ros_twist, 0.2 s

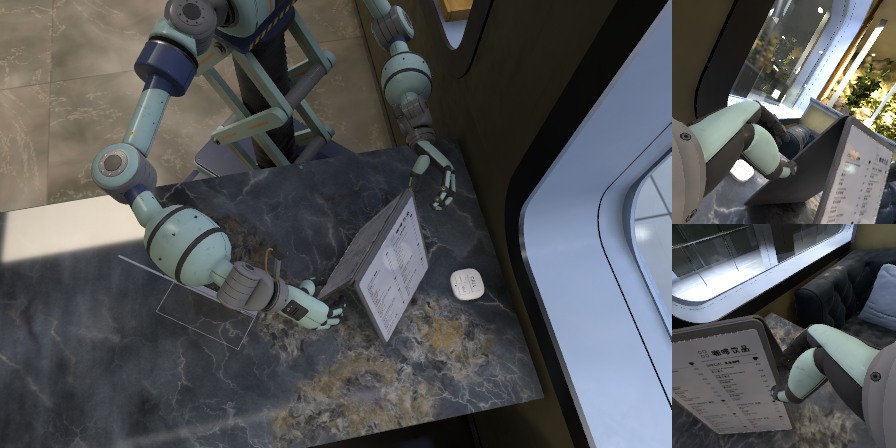R 586 -491 976, 1 67 -75, 95 -23 -19, 34, tips 15 22 124, 21 71 126, 4 71 125, -12 72 122. L 635 -206 965, 21 -93 -30, -95 -12 -29, 34, tips 15 -22 124, 21 -71 126, 4 -71 125, -12 -72 122. Camera 770 -749 1998, -23 34 -91, 83 56 0

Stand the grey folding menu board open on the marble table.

right_twist: {linear: {x: -0.002, y: 0.082, z: -0.031}, angular: {x: 0.00, y: 0.00, z: 0.00}}
right_gripper: {position: 0.026}
right_thumb: {thumb_x: 0.000, thumb_y: 0.010, thumb_z: 0.000}
right_index: {index_x: 0.000, index_y: -0.017, index_z: 0.000}
right_middle: {middle_x: 0.000, middle_y: -0.016, middle_z: 0.000}
right_ring: {ring_x: 0.000, ring_y: -0.016, ring_z: 0.000}
left_twist: {linear: {x: 0.023, y: -0.124, z: -0.007}, angular: {x: 0.00, y: 0.00, z: 0.00}}
left_gripper: {position: 0.026}
left_thumb: {thumb_x: 0.000, thumb_y: -0.010, thumb_z: 0.000}
left_index: {index_x: 0.000, index_y: 0.017, index_z: 0.000}
left_middle: {middle_x: 0.000, middle_y: 0.016, middle_z: 0.000}
left_ring: {ring_x: 0.000, ring_y: 0.016, ring_z: 0.000}
